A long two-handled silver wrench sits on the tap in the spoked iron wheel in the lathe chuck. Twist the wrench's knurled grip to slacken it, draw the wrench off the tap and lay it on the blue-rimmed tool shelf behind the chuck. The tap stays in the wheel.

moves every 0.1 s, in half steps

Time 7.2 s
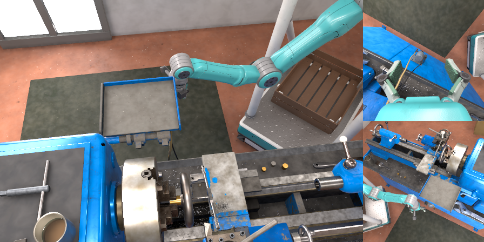C558 R487754430484599502579511561096

R502498501
R504498499496504499500
R508500496492510497494
R515502494483522494500
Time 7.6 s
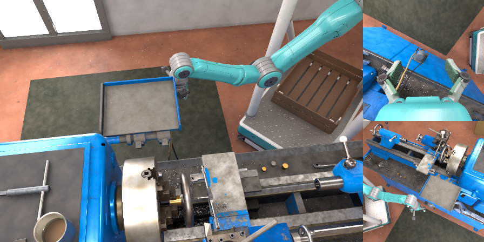C558 R488755429486599499582512555096

R521502488474536491488
R527502484468544487500
R530500481467546485495
R529496478469546481500
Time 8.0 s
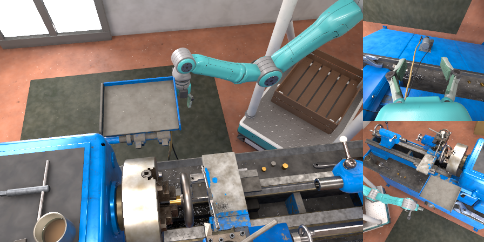C558 R494756426492598479597512521079

R530492474469548479495
R529486470470548477500
R530480468472548476495
R531476466475548474500
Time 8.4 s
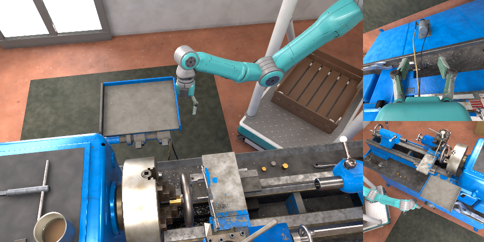C558 R499753419497593463599498487068

R530470462476548473495
R531464460477546469500
R531458458478546467495
R532454456480546466500
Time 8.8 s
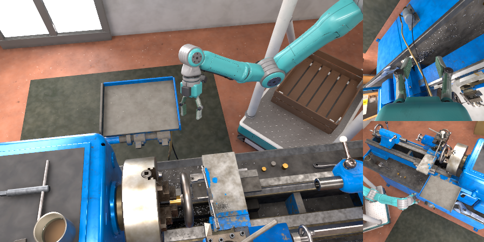C558 R507745409501584446582468452058

R530452455481544464494
R531450453481542462500
R531448453484542461495
R526446454484542461500
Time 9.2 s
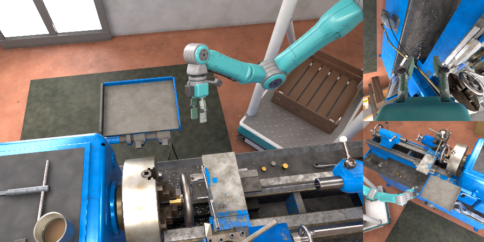C558 R513734399504576435549441435046

R524446453485542459495
R523444451485542459500
R521444450485542459495
R517446451483540458500
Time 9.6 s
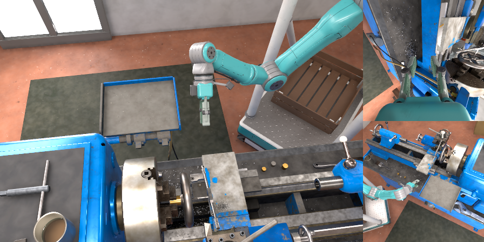C558 R518722387504566425505425434035

R516446448483540456500
R513446450485540457500
R511448449485540457500
R507454448485538457500
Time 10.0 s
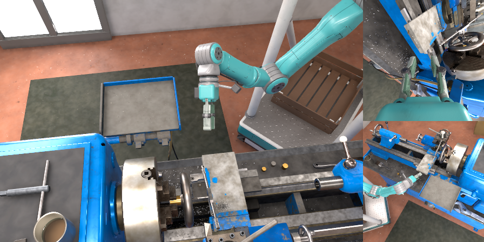C558 R520712377500558418466423446035

R505458449485538457500
R502464450486538455500
R498472451486536455500
R493484451486536455500
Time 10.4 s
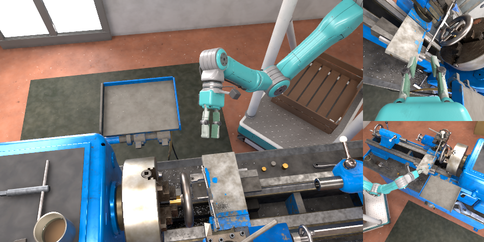C558 R519705364494549413425440472035

R491492452487534453500
R490498454486530455500
R490504463488528462500
R491506471491522470500
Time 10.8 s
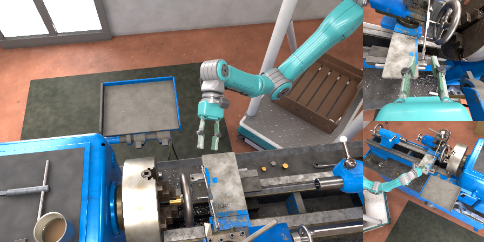C558 R517705354489543411406467496035

R493504478493516478500
R496502486494510487500
R500502494498504493500
R503498499499502497500
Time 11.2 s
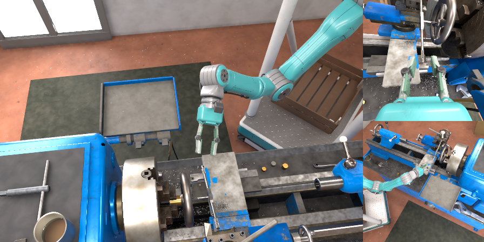C558 R515706351487542410403476502035

R502496501
hold
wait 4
R503496503
R503494503
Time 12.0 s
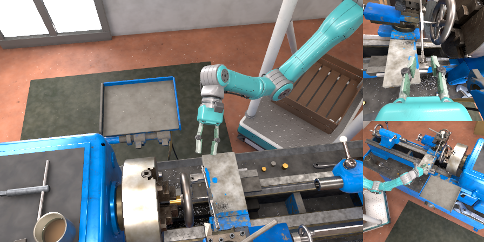C558 R516706351487541410403476503035

hold
hold
R502498501
R499504496501498496500
R498512489501494490497
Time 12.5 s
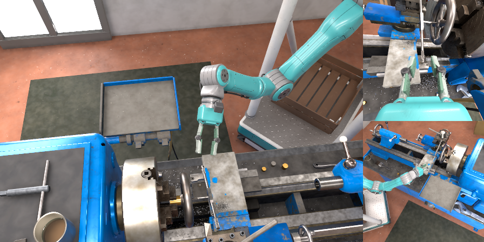C558 R515706351488542410403477502035

R496518480501492485497
R495524473501490484500
R496524469503490484496
R498524470503490484493
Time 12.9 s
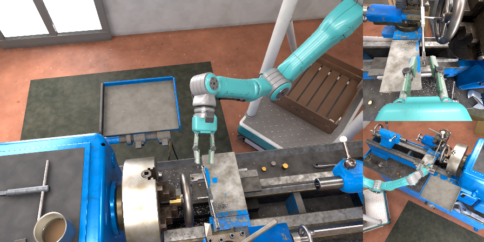C558 R514712345500544410401489495030

R500518470500492487500
R500514475501496492500
R501508484501498496500
R503504492501498498500
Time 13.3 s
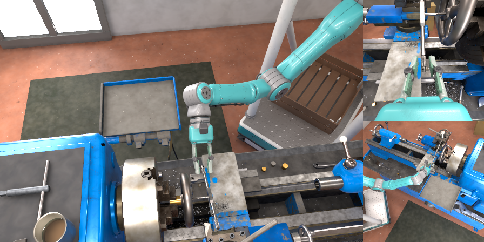C558 R514716339507544411401497490025

hold
hold
R502496501500500500475
hold
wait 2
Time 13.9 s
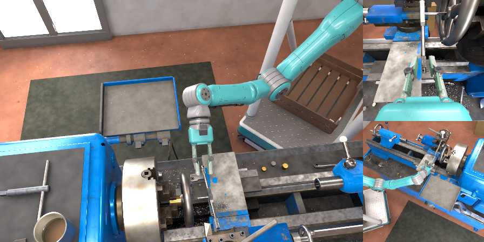C558 R514716339508544411401497490025

hold
hold
hold
hold
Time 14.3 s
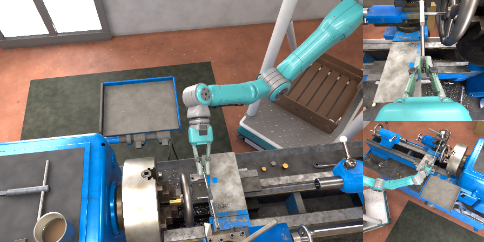C558 R514716338508544411401497490009

hold
hold
R503498503499502504500
R503496503499504508500
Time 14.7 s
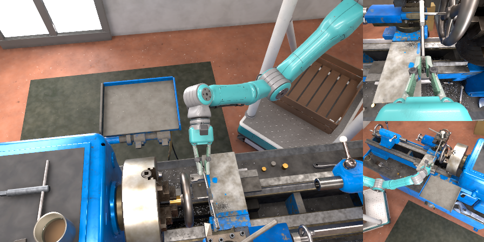C558 R514716338506544410400495491008

R503498503499508516500
R504498501498514525500
R504498501497516528500
R504498501496516530500
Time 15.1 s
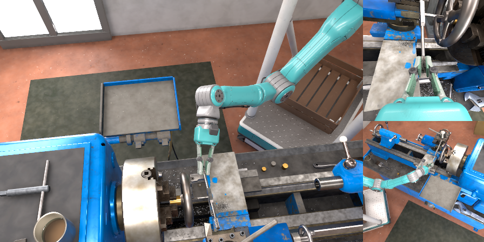C558 R514716338488542410403477503008

R501498503497518533500
R501498503497518533500
R501498503496518530500
R501498503496518530500
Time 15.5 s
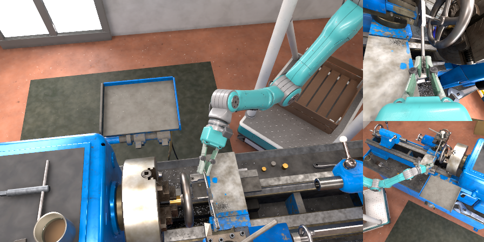C558 R514716338466534412412455516008

R501498503498518531500
R501498503498518531500
R501498503495518532500
R501498503495518532500
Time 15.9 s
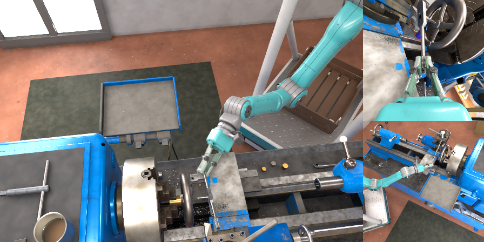C558 R514716338448521417429436529008

R501496503496518530500
R501496503496518530500
R499496502497516527500
R499496502497512520500
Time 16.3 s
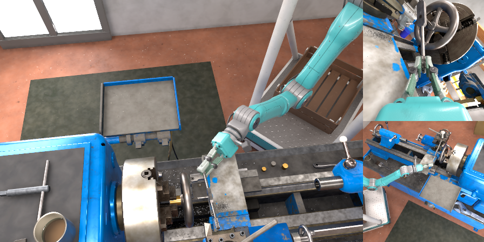C558 R514716338435507424448423538008

R503496503498506512500
R505496504499502504500
R509496503
R513496505
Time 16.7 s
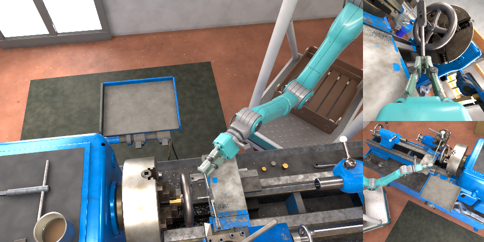C558 R515716339433504425451422539008

R515496505
R514496503
R512496502
R512496502
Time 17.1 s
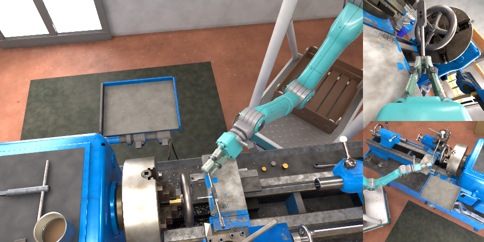C558 R518716339434505425451422539008

R510496501
hold
hold
hold
R499486510497502497500
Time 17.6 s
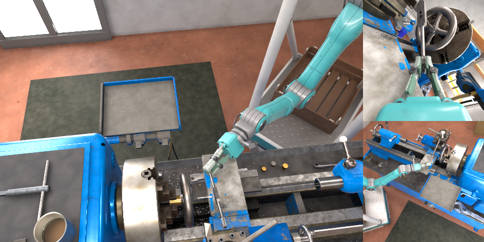C558 R519716339434505425451422539008

R495472521496502494500
R487452538494504487500
R481436555491506482500
R477428566490508480500
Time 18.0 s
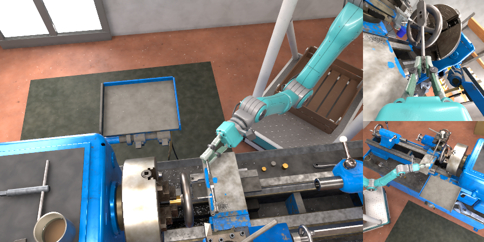C558 R516707347432508427446428543008

R476432570491508476500
R472438575494510475500
R467442577496512473500
R462448580499512472500
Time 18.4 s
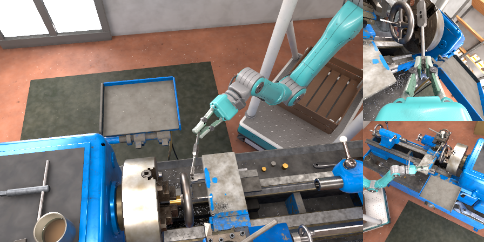C558 R509694363429519432436442550008

R458456581500514470500
R456462578500514468500
R457466576500514468500
R458474572500514468500
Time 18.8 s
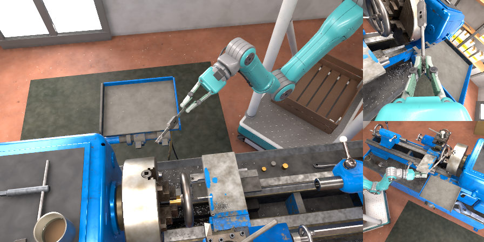C558 R500686381429537440430458557008

R460480567502514471500
R460486562503514472500
R459490558504512470500
R462494550504512470500
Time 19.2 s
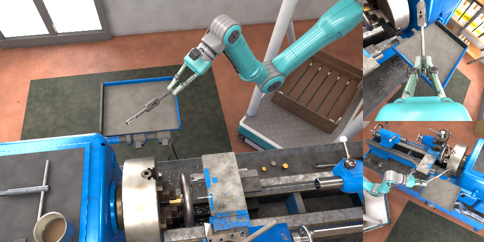C558 R490683395435555449427473563008

R464498543504512470500
R468506531504512470500
R473512524506510470500
R482518515506508470500
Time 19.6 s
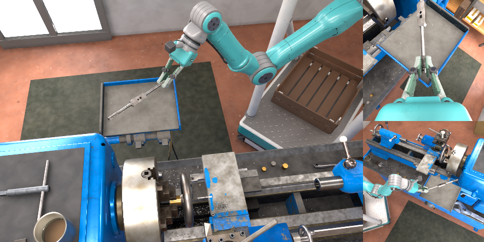C558 R482685402446573457429488569008

R491522508505508472500
R498520506506506477500
R501516503504504482500
R504508501501502490500
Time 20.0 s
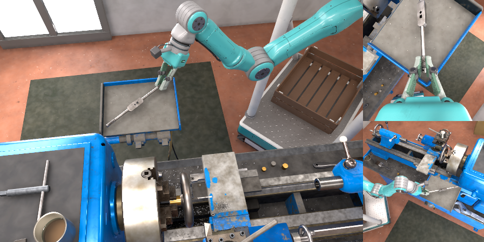C558 R480691403460584463431499572008

R504502501501500496500
R502498501500500500500
R502496501
hold
hold
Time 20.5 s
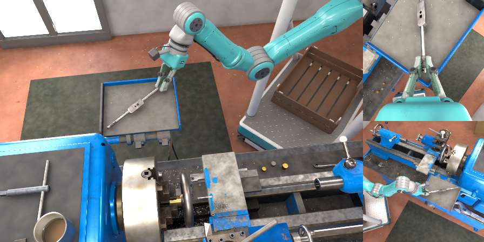C558 R481692404462585464431500572008

hold
R502498501
R504502501497500501500
R504504501
R504504501
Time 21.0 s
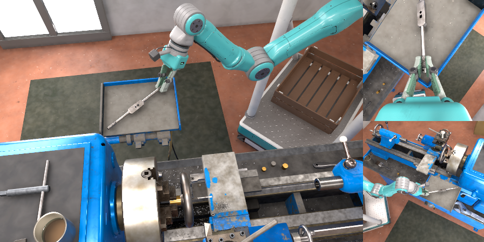C558 R481693403462585463431500572008

R502506501
R502506501
R504504501
R504506501
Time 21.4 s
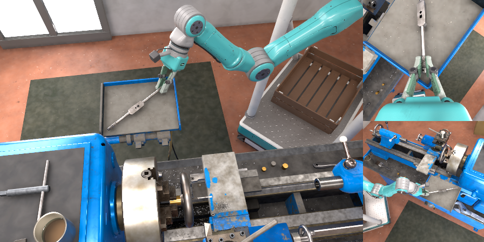C558 R481694403461584463431500572008

R504496501
hold
R502496501
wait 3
R502498501499500502512
hold
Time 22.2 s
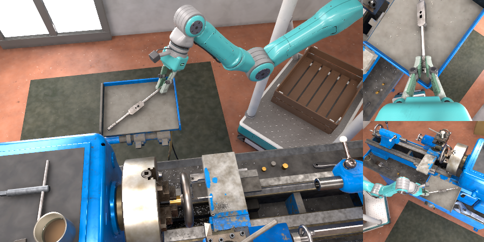C558 R481694403462585463431500572008

hold
hold
hold
R504498501
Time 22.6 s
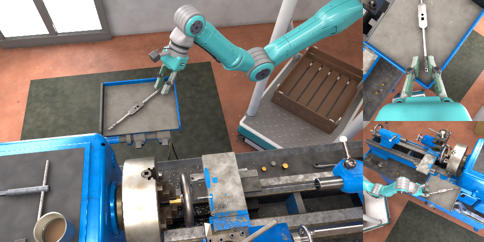C558 R481694403461584463431500572021

R506490502499500502500
R511476504497500508500
R521456507493500514522
R530440512491500520500
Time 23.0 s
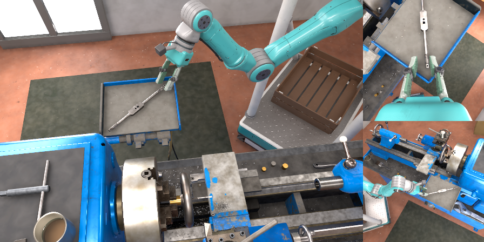C558 R484687405455580460431497572037

R535434514490500522540
R538438513490500522540
R532452511494500517540
R520470509497498509528
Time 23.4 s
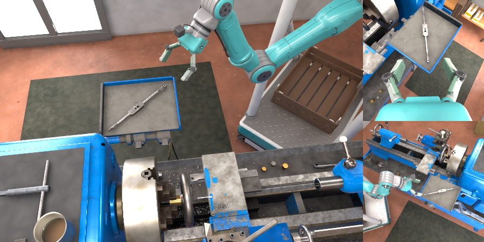C558 R491676407444570456432491572095

R509484503498498506500
R504492501
R504496501
hold
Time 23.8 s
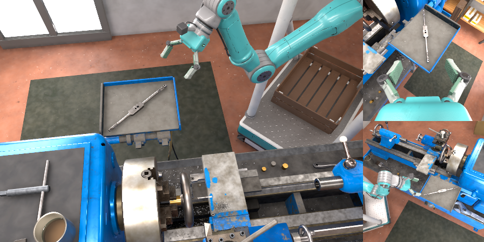C558 R491675407443569455431490572096

hold
hold
hold
hold
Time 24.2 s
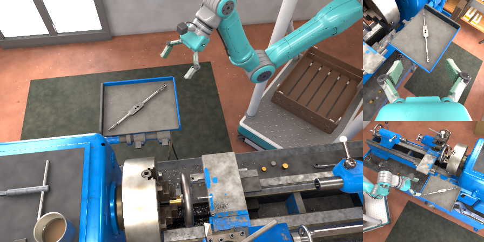C558 R491675407443569455431490572096

hold
hold
hold
hold
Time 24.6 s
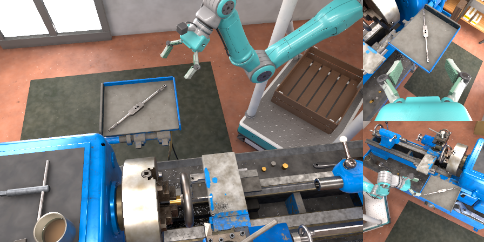C558 R491675407443569455431490572096

done
